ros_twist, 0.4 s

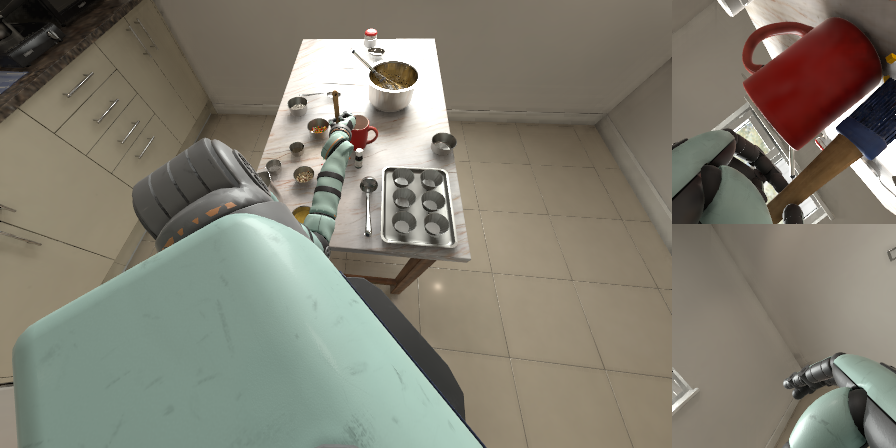R 495 53 1396, 50 83 -25, 85 -53 -8, 81, tips 13 -10 103, 18 89 104, 3 90 105. L 457 581 921, 14 97 -18, -99 13 -3, 5, tips 15 -26 91, 15 -51 92, 5 -37 54. Head 52 60. Camera 66 53 1416, 25 39 -89, 78 -62 -5

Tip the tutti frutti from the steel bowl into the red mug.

right_twist: {linear: {x: 0.000, y: 0.000, z: 0.000}, angular: {x: 0.00, y: 0.00, z: 0.00}}
right_gripper: {position: 0.081}
right_thumb: {thumb_x: 0.000, thumb_y: 0.000, thumb_z: 0.000}
right_index: {index_x: 0.000, index_y: 0.000, index_z: 0.000}
right_middle: {middle_x: 0.000, middle_y: 0.000, middle_z: 0.000}
left_twist: {linear: {x: 0.004, y: 0.004, z: 0.017}, angular: {x: 0.01, y: 0.00, z: -0.08}}
left_gripper: {position: 0.000}
left_thumb: {thumb_x: 0.000, thumb_y: 0.000, thumb_z: 0.000}
left_index: {index_x: 0.000, index_y: 0.000, index_z: 0.000}
left_middle: {middle_x: 0.000, middle_y: 0.000, middle_z: 0.000}
head: {pan: 0.00, tilt: 0.00}
